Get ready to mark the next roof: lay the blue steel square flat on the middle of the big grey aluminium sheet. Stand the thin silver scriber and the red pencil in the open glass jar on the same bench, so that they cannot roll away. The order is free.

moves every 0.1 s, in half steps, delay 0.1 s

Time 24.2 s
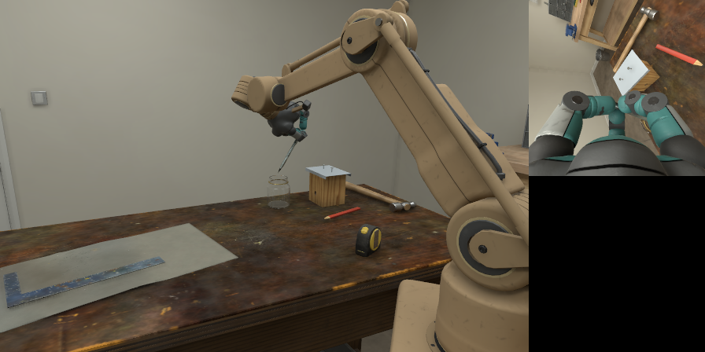C514 R529534537572551547452586480006t500486609i512507611m488507610e547484422

R490500597506498475500i492497492m506499495
R489514573504498481500i491497491m506499495
R489522545503498488500i491497491m506499495
R495516520i491497491m506499495
R499506506i491497492m506499496
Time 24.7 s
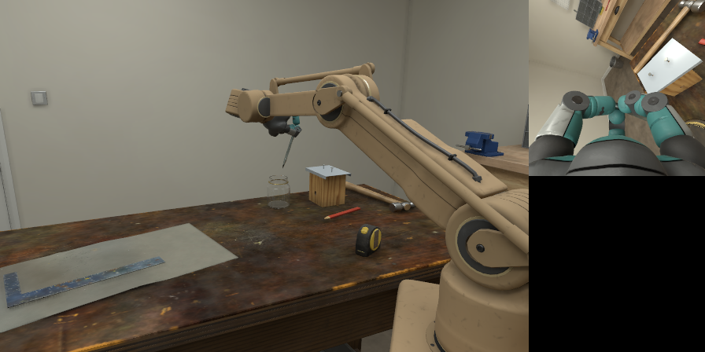C514 R527535559580535549469594483006t500486609i512507611m488507610e539509439

Ri492498492m506499496
Ri492498492m506499496
R498504499i492498492m506499496
R493518496501500498500i492498492m506499496
R486536492i492498492m506499496
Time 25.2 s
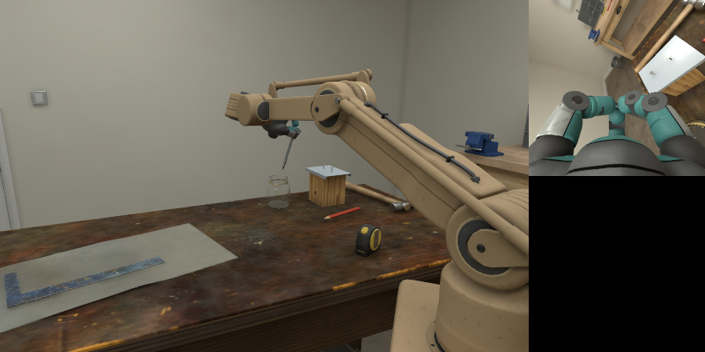C514 R526536559580534549470594483006t500486609i512507610m488507610e539511439

R481552489i492498492m506499496
R482560487i492498492m506499496
R482564487i492498492m506499496
R479564488i492498492m506499496
R481558489i492498492m506499496
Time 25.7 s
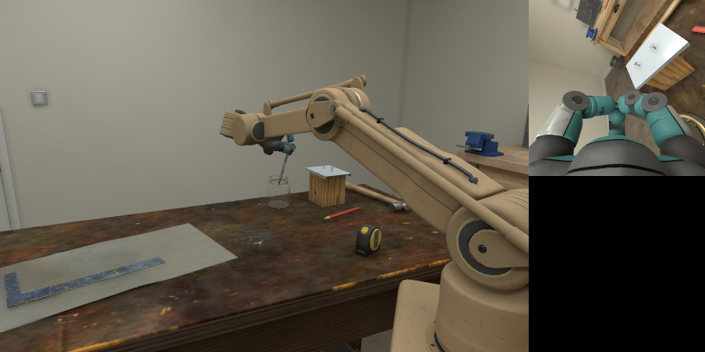C514 R522550557580533550471594484006t500486609i512507610m488507610e536515439

R486550489i492498492m506499496
R489540491i492498492m506499496
R490528494i493498494m505499497
R495514497t500500499i498499498m502500499
R499504497t500499500i501500500m499500500
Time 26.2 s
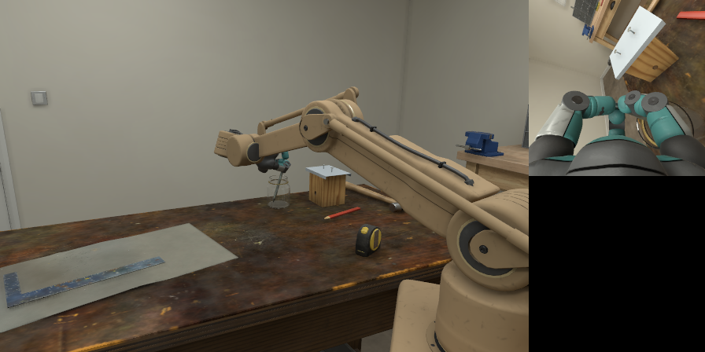C514 R518563554580533549471594483006t500486609i512507611m488507610e533520440

hold
Rt500499500i501500500m499500500
Rt500498500
R500498500t500497500i502501500m497501499
hold
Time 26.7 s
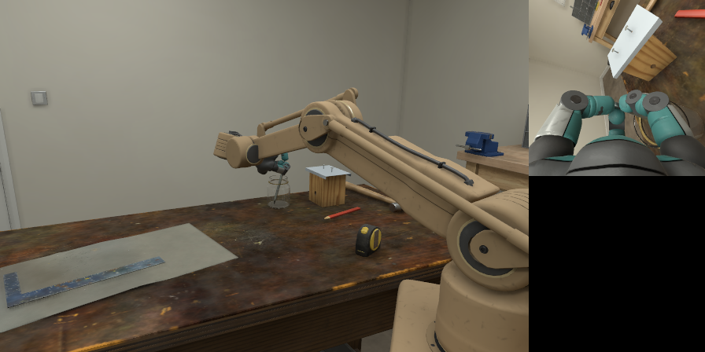C514 R518564554580534549471594483009t500485608i513507611m487507611e533520440

Rm497502498
Rm499501501
Rt500499501i501501501m500500502
hold
Rt500499501m500500502
R499496497
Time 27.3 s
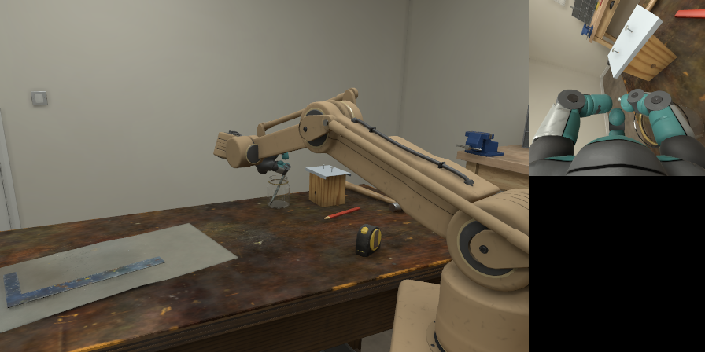C514 R518564554580534549471594483014t500482609i515509612m485509611e533520440

R493482489500498500500
R488466477497496501500
R507460453488494509500
R535466435478494517500t500498500i502501498m498501498
R565484427469498524500t500494500i505503498m495503497
